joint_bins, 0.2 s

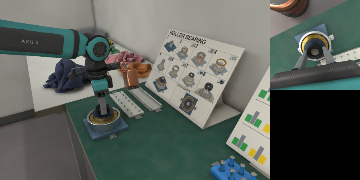R joints 15 2 106 0 72 21, 642 -152 80, 0 0 -100, 58 81 0, 49. Camera 194 -679 486, 69 57 -45, 61 -79 -6

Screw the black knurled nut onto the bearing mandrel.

128 128 128 128 128 213 91
